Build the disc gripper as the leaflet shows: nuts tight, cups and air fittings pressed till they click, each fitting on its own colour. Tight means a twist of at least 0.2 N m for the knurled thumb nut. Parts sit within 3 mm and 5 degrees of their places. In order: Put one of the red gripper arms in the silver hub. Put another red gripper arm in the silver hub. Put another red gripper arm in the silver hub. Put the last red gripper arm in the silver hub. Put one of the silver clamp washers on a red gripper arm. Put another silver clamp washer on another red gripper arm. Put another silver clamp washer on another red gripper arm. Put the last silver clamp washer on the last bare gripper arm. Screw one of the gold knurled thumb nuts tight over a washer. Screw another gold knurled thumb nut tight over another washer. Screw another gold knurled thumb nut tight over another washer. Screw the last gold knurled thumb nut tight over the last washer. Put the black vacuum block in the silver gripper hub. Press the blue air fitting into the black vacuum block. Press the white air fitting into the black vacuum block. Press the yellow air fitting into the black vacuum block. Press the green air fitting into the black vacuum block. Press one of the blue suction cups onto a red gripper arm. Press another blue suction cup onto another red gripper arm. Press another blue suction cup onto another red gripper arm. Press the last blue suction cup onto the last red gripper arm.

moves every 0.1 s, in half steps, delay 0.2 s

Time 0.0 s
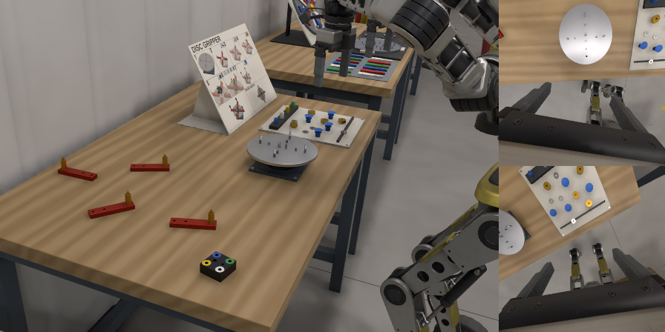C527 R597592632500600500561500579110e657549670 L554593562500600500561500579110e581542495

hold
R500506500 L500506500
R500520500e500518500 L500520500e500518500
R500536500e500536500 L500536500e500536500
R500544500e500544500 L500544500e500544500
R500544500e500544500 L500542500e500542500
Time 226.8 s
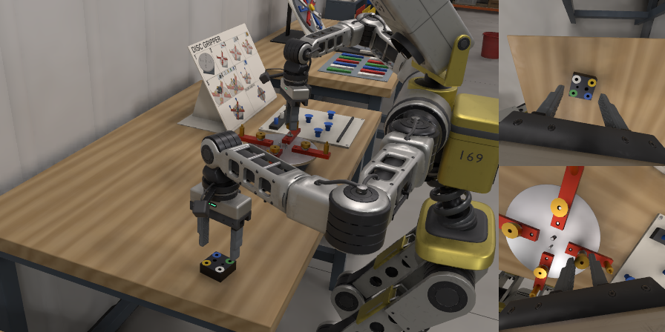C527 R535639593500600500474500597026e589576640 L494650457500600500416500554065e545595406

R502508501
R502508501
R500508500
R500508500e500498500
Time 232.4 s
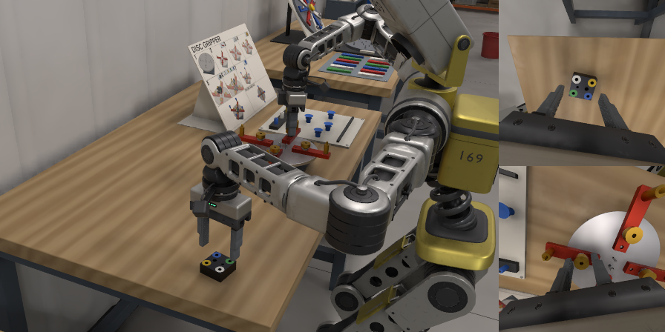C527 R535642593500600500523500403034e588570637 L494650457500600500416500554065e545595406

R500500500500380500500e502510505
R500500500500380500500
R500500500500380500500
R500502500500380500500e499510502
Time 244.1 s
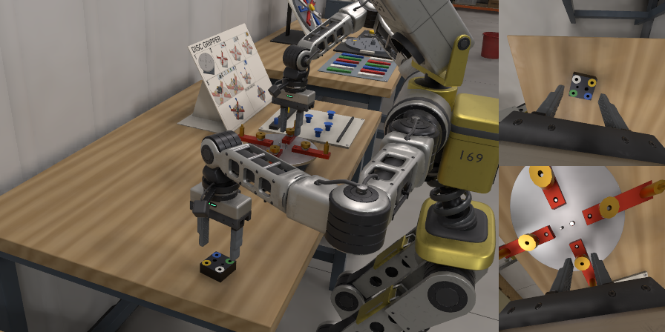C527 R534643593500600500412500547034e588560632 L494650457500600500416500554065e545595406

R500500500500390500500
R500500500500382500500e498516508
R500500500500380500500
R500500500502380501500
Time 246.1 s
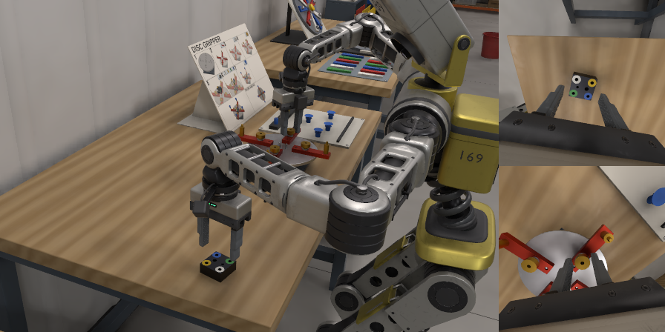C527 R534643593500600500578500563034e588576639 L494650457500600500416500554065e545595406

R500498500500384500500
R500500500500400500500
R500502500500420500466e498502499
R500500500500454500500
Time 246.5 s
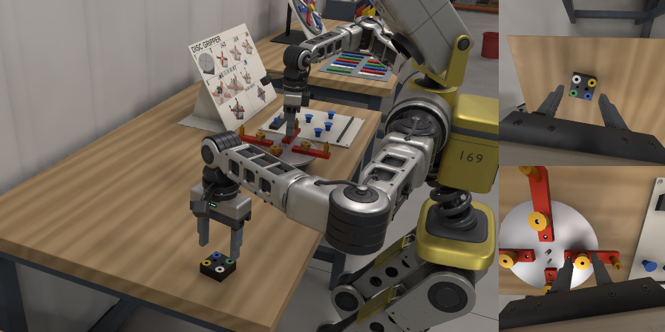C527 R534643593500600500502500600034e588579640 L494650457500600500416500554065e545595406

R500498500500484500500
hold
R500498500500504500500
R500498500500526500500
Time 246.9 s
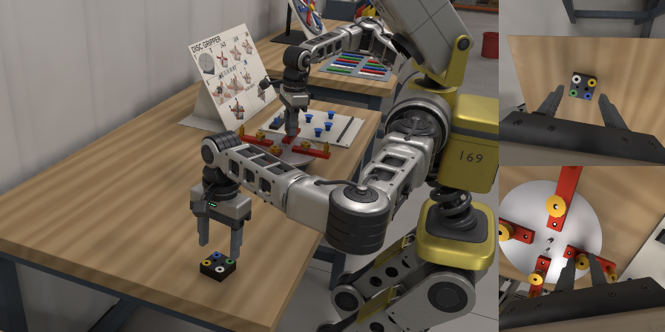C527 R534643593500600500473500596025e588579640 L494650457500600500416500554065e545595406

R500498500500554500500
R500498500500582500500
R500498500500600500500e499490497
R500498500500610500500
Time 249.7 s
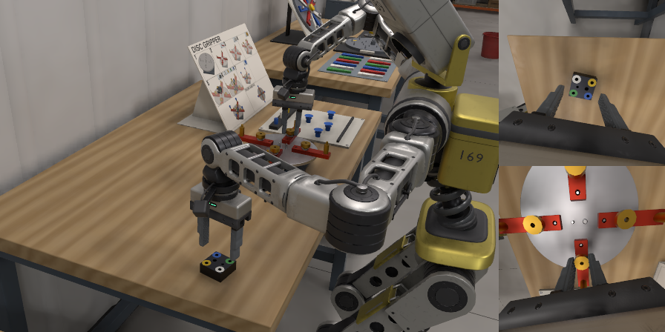C527 R535643593500600500404500528024e588563634 L494650457500600500416500554065e545595406

hold
hold
hold
hold
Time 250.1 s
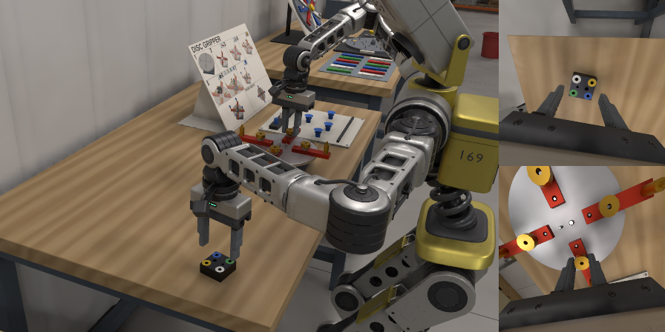C527 R535643593500600500413500550024e588561633 L494650457500600500416500554065e545595406

hold
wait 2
R501502498500472500500
R501500498500438500500
R502500501500412500500e500510504
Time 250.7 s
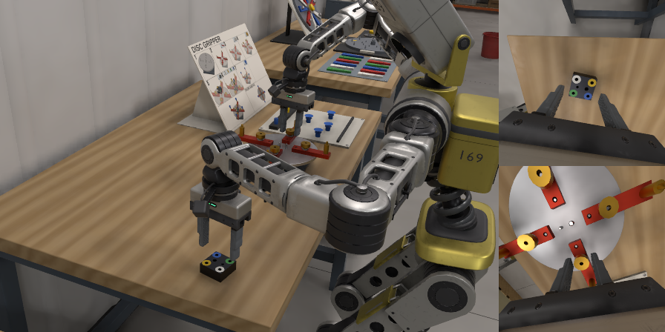C527 R534643593500600500413500550034e588561633 L494650457500600500416500554065e545595406

R499500502500398500500
R500500500500390500500
R500500500500388500500
R502500501500388500500
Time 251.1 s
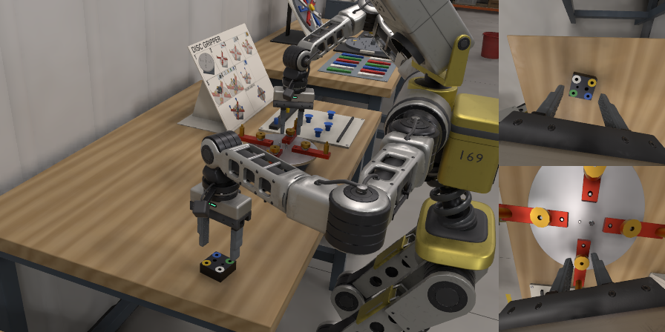C527 R534643593500600500400500492034e588564634 L494650457500600500416500554065e545595406

R500500500500388500500e501514507
R500500500500388500500
R500500500500388500500
R500500500500390500500e500512504
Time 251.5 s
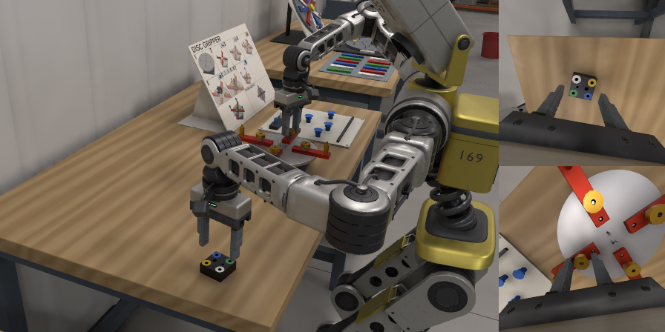C527 R535643593500600500439500420034e588568636 L494650457500600500416500554065e545595406

R500500500499390502500
R500500500500388500500
R500502500500388500500e498510504
R500500500500388500500
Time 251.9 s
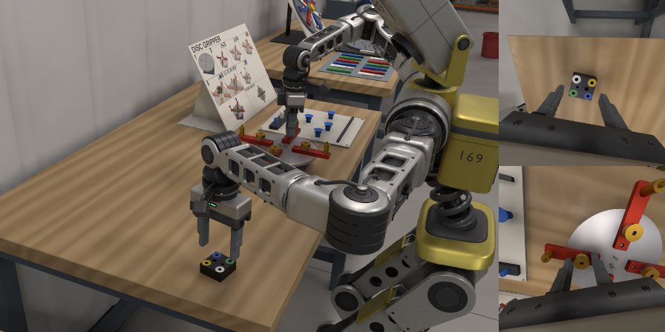C527 R535643593500600500518500402034e588571638 L494650457500600500416500554065e545595406

R500500500500388500500
R500500500500388500500
R500500500500388500500e501508503
R500500500500388500500
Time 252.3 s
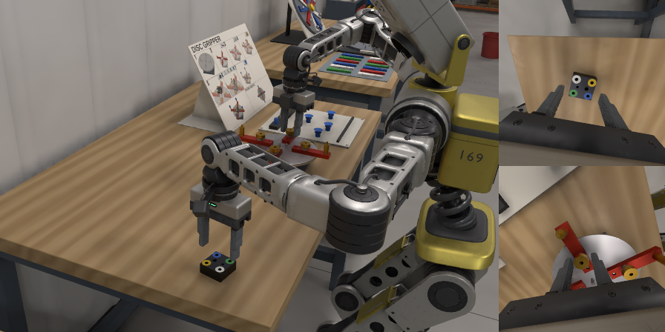C527 R535643593500600500585500448034e588574639 L494650457500600500416500554065e545595406

R500500500500388500500
R500500500500388500500e501506503
R500500500500392500500
R500500500500406500500
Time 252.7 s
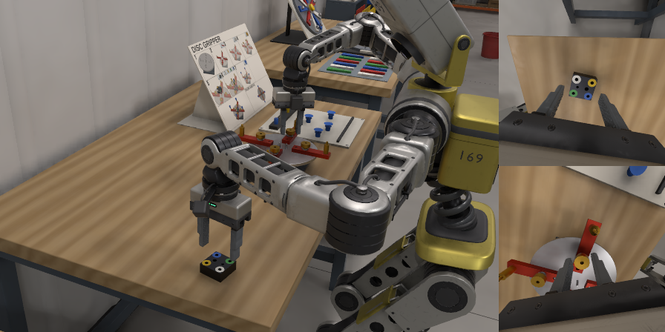C527 R535643593500600500596500528034e588576639 L494650457500600500416500554065e545595406

R500500500500426500466
R500500500500458500500
R500500500500484500500
hold
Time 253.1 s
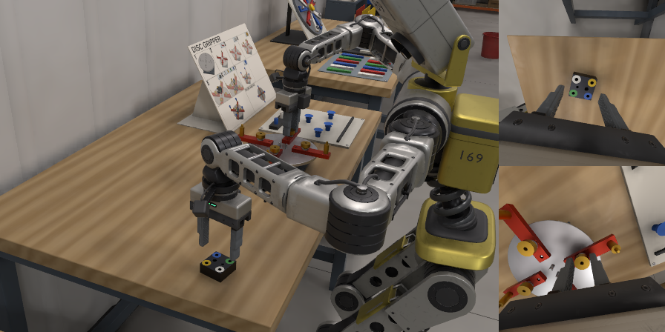C527 R535643593500600500555500583025e588578640 L494650457500600500416500554065e545595406

R500500500500506500500
R500500500500528500500
R500500500500554500500e501490498
R500500500500582500500
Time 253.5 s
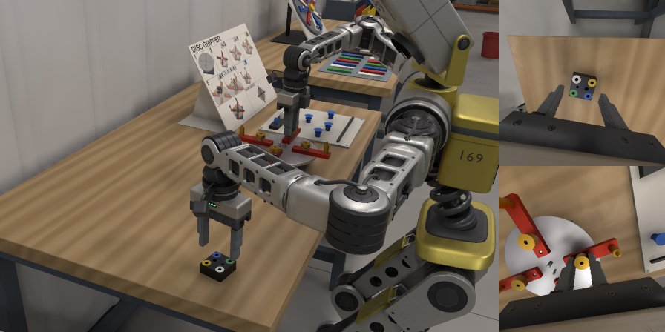C527 R535643593500600500551500586025e588578640 L494650457500600500416500554065e545595406

R500500500500602500500
R500500500500612500500e503490499
R500500500500614500500
R500500500500614500500
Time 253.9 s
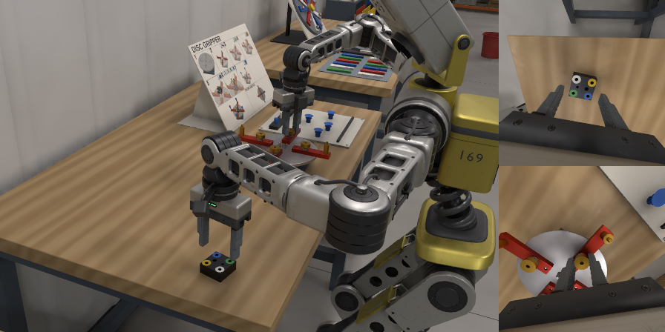C527 R535643593500600500589500546025e588577640 L494650457500600500416500554065e545595406

R500500500500614500500e500486496
R500500500500614500500
R500500500500614500500
R500500500500614500500e500486496
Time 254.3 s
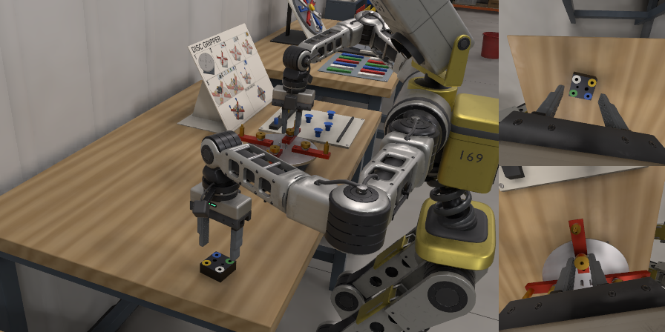C527 R535643593500600500593500463025e588574639 L494650457500600500416500554065e545595406

R500500500500614500500
R500500500500616500500
R501500498500616500500e501484494
R501500498500614500500
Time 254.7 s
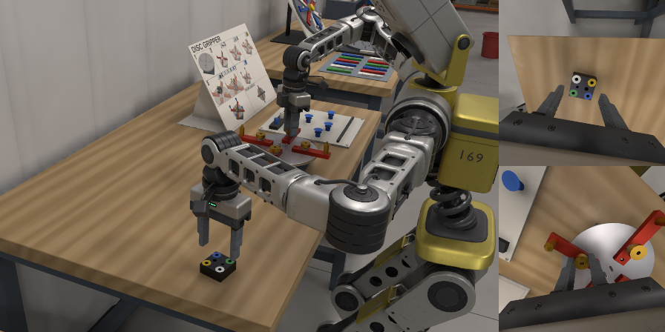C527 R535643593500600500533500406025e588571638 L494650457500600500416500554065e545595406

R501500498500614500500
R501500498500614500500e499484493
R501500498500614500500
R501500498500614500500
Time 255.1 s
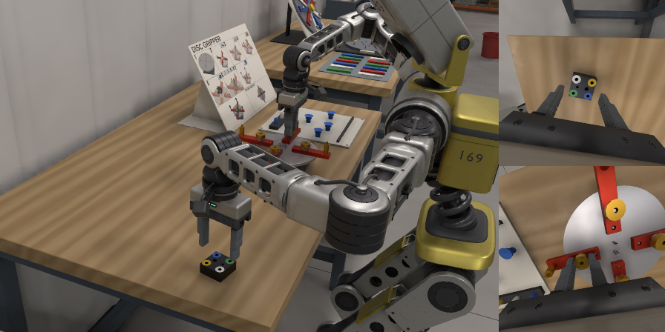C527 R535643593500600500450500413025e588569637 L494650457500600500416500554065e545595406

R501500498500610500500e500482491
R501500498500590500500
R501500498500564500500
R499500502500534500500
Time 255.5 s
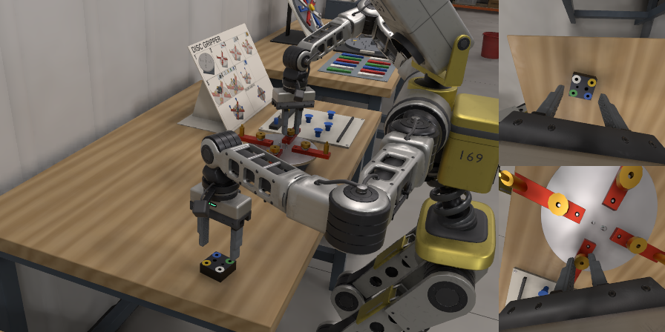C527 R535643593500600500402500478025e588565635 L494650457500600500416500554065e545595406

hold
R500500500500504500500
hold
hold
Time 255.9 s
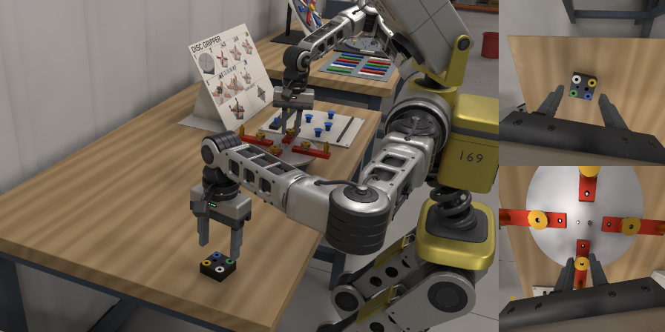C527 R535643593500600500400500507026e588564634 L494650457500600500416500554065e545595406

R500500500500520500500
R500500500500540500500
R500500500500546500500
R502500501500540500500
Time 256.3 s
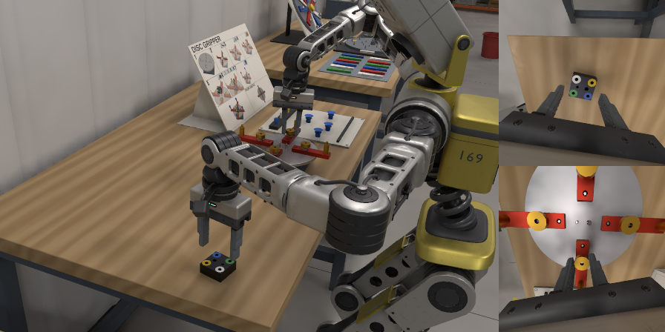C527 R535643593500600500401500513026e588563634 L494650457500600500416500554065e545595406

R502500501500524500500
hold
R500500500
Re499494497
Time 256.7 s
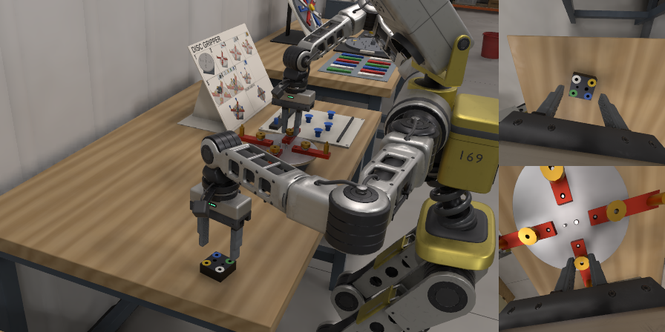C527 R535643593500600500408500540025e588562634 L494650457500600500416500554065e545595406

hold
hold
hold
R500500500500520500500
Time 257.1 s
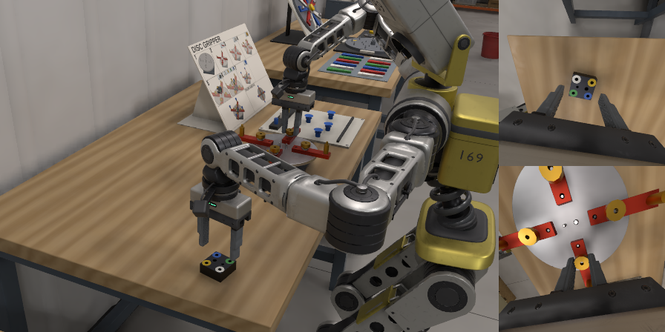C527 R535643593500600500408500540024e588562633 L494650457500600500416500554065e545595406

R500500500500540500500
R500500500500546500500
R500500500500542500500e500486491
R500500500500528500500
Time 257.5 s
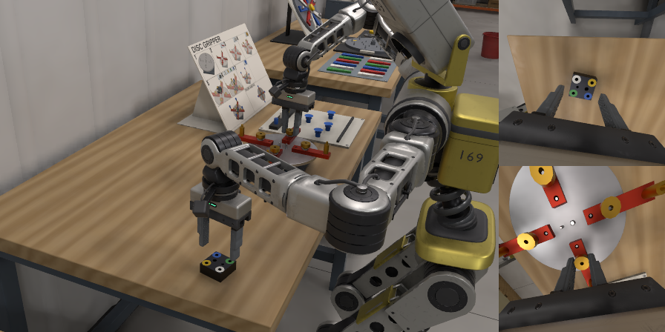C527 R535643593500600500414500551025e588561633 L494650457500600500416500554065e545595406

hold
hold
hold
hold
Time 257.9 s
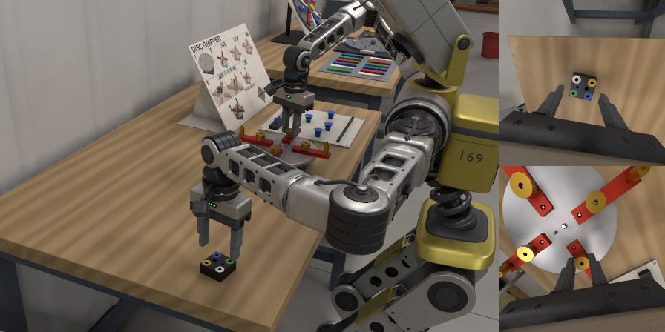C527 R534643593500600500425500567025e588559632 L494650457500600500416500554065e545595406

R502500501498502499511 L499510502
R502498501 L499520502
R500488500500502500500 L499532502
R500474500500502500492 L499536502501500498500
R499458506500500500500 L500532500
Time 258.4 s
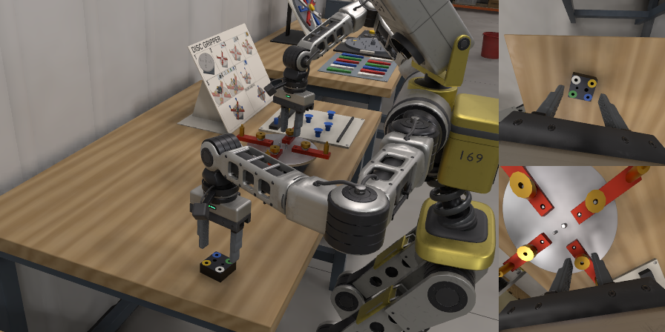C527 R535643593500600500426500567036e588559632 L494652457500600500416500555065e545595406

R497450519500498500494 L500522500500500500493
R495462536500498500500 L500510500
R492482552500498500500 L500502500500502500460
R489496575500496500500 L500500500500500500460
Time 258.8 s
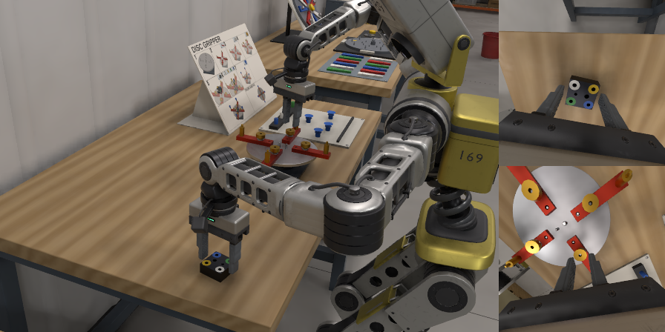C527 R534635595500600500426500567025e592557632 L493658457500600500416500554063e544596407

R487504597500494500500 L500500500500500500490
R486516612500492500500e522552536 L500500500500500500490
R486528618501492498500e518564536 L500500500500500500490
R486538616501494498500e510554525
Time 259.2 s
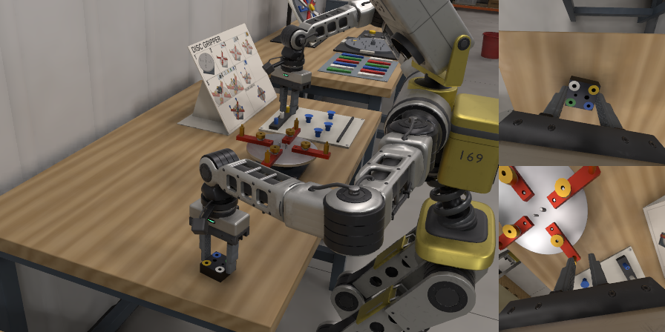C527 R532633610500600499424500565025e597561637 L493659457500600500416500555052e545596407

R485540606502494501500e504552520
R488536590502494501500
R491530572
R493524541502498501500
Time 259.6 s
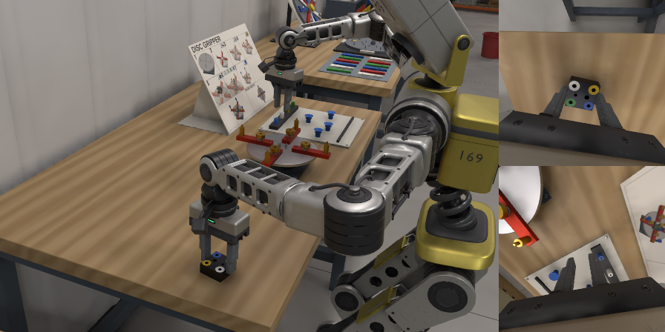C527 R529640635501600499421501561025e599574643 L493659457500600500416500555052e545596407

R496522518
R498512508
R499504502
hold
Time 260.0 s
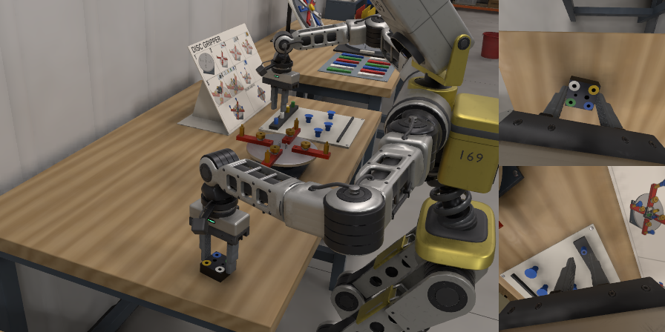C527 R528646645501600499419501559025e598578644 L493659457500600500416500555052e545596407

hold
L500486500
L500470504
L505454516
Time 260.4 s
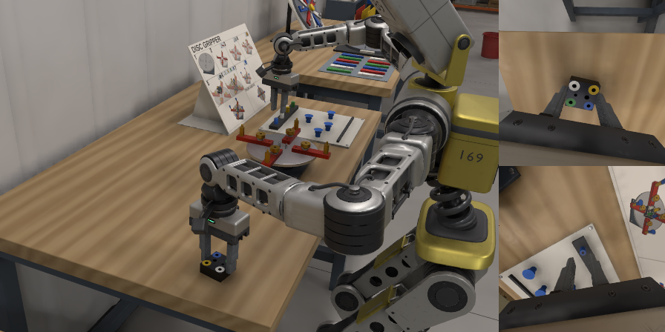C527 R528647645501600500419501559025e598578644 L493659457500600500416500555052e545596407

L510444534500498500500
L517450560500496500500
L525462584498496499500
Re500500500 L530468605498496499500e439488546
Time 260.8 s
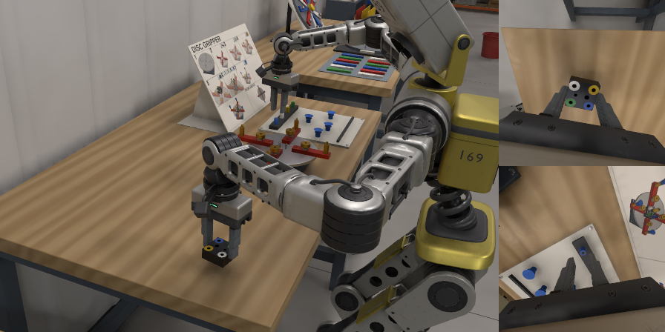C527 R528646645500600500419500559025e598578644 L494650461500600500416500554052e543595408

L536470616500494500500e430484559
L537470619500494500500e427486569
L536470621500494500500e427482582
L536470621502494501500
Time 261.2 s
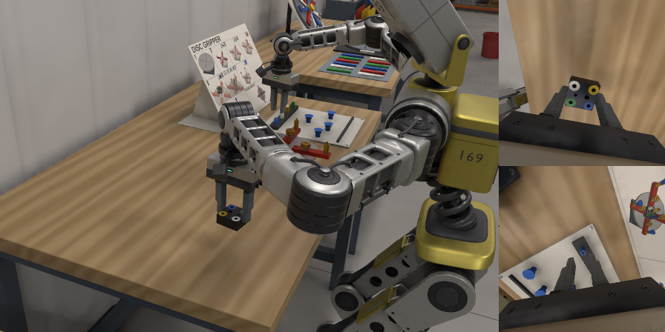C527 R528646645500600500419500559025e598578644 L501642482500600499414500551052e531593417

L536468621502494501500
L536468621501494498500
L538470620501494498500
L537472622502494501500e469472619
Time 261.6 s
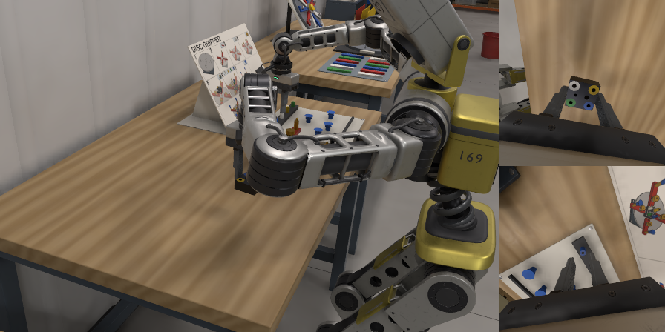C527 R528646645500600500419500559025e598578644 L508636509500600499412500547052e515589437

L536476621502494501500e481474623
L536486621500494500500e493480626
L537496623500494500500e503488627
L538504624502494501500e514492623
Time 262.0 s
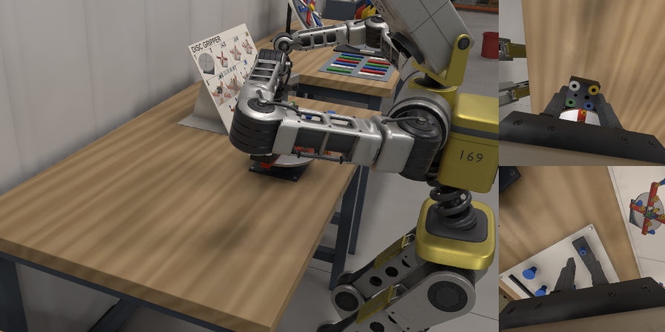C527 R528646645500600500419500559025e598578644 L516630535500600499410500543052e508584464

L536508621502494501500
L531516607502494501500
L528522592502496501500
L518526567502496501500
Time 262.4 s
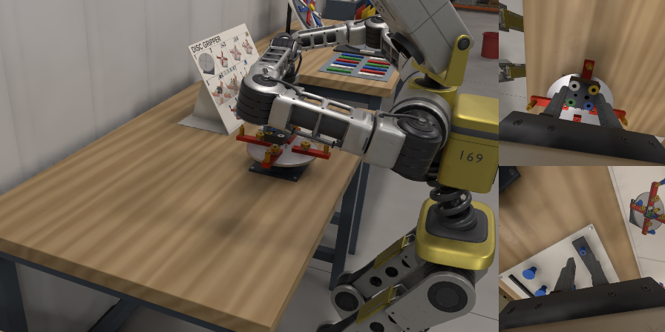C527 R528646645500600500419500559025e598578644 L524630561500600499408501539052e511582491

L510528543
L502530519
L500526504
L498516499
